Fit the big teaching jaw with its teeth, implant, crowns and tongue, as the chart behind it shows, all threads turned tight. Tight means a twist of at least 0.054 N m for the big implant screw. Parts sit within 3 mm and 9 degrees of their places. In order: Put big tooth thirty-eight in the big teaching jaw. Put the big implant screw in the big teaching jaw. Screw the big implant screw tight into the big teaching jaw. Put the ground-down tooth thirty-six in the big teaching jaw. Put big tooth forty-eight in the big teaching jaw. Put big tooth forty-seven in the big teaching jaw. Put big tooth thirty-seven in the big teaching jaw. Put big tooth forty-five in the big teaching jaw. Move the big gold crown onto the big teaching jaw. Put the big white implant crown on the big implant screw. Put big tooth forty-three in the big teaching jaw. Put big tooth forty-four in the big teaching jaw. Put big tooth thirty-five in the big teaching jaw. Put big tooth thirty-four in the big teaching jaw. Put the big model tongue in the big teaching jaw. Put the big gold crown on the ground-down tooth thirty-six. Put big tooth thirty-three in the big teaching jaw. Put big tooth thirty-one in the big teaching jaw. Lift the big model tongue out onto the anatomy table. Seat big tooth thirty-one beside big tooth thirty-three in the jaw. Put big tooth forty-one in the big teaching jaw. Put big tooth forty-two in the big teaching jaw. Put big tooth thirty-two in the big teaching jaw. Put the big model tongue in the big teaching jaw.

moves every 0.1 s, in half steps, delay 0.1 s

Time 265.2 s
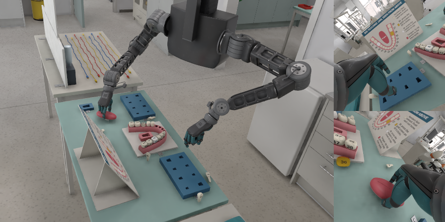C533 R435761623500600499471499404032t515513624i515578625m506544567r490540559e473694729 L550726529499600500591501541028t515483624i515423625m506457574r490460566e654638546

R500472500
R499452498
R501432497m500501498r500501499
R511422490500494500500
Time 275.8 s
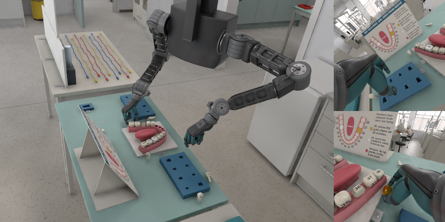C533 R473764610522589461414499449016t515524624i515566625m507543568r490541561e512701726 L550726529499600500591501541028t515483624i515423625m506457574r490460566e654638546

R500480500m500500497r500501497
R498464501505500502500
R495450503512500505500
R490450503522502512500m500501498r500501498e500510487
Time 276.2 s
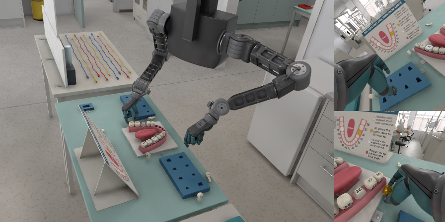C533 R473759610521591463414500449016t515524624i515566625m507543565r490542557e512701726 L550726529499600500591501541028t515483624i515423625m506457574r490460566e654638546

R487460505534502519500e479520472
R480474505547504526500e470532454
R475488508557504529500e468540436
R475498508560504530500e458540425
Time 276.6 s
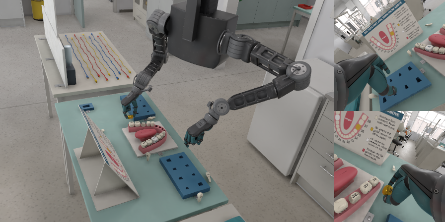C533 R469752612506599489413500451016t515524624i515566625m507544563r490542556e507707717 L550726529499600500591501541028t515483624i515423625m506457574r490460566e654639546

R477502507558504531500e455536424
R478508509553504529500e467528429
R481514507548504525500
R487526505539502519500
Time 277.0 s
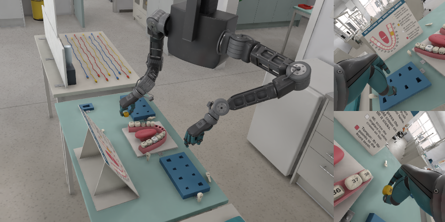C533 R463753616485595529411500454016t515524624i515566625m507544563r490542556e501713703 L550726529499600500591501541028t515483624i515423625m506457574r490460566e654639546

R490538503524500512500
R495546503513500507500e484502486
R499546503e470500495
R500536500e473500500
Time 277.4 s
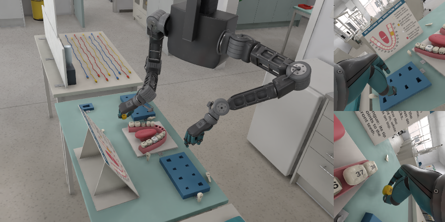C533 R461759617478587544411500455016t515524624i515566625m507544563r490542556e499714699 L550726529499600500591501541028t515483624i515423625m506457574r490460566e654638546

R498526501
R500514500
hold
hold
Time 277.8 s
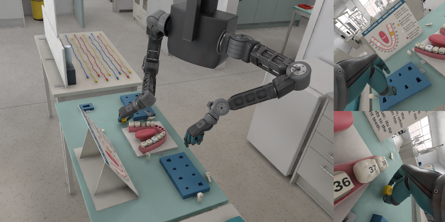C533 R461765617478587544411500455016t515524624i515566625m507544563r490542556e495714699 L550726529499600500591501541028t515483624i515423625m506457574r490460566e654639546

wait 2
R500502500
R500504500
R500504500
R502504499
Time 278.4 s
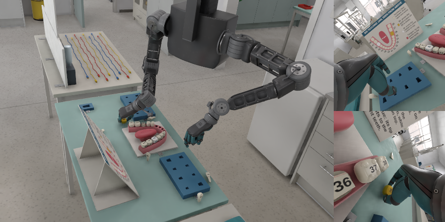C533 R461766617478587544411500455016t515524624i515566625m507544563r490542556e496714699 L550726529499600500591501541028t515483624i515423625m506457574r490460566e654639546

hold
R500500500
Rt503511498m500501500r500501500
hold
